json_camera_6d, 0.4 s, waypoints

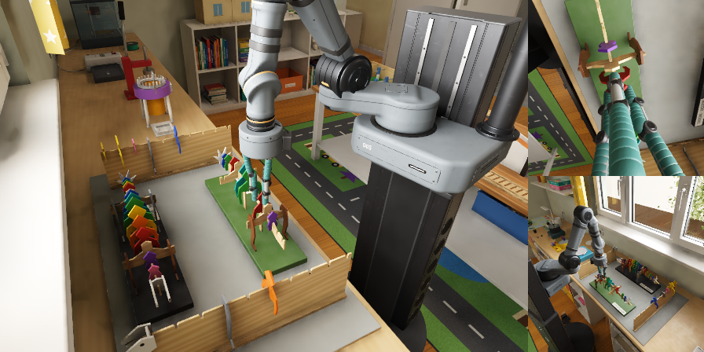R -5 52 918, 1 83 56, -55 47 -69, 20. Base. Camera 710, 0 -83 -56
{"arm": {"position": [-0.005, 0.052, 0.918], "rotation": [0.835, 0.300, -0.462, -0.550, 0.471, -0.689], "gripper": 0.020}, "base": [0.000, 0.000, 0.000]}

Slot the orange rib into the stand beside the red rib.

{"arm": {"position": [-0.005, 0.012, 0.880], "rotation": [0.801, 0.327, -0.501, -0.598, 0.453, -0.662], "gripper": 0.020}, "base": [0.000, 0.000, 0.000]}
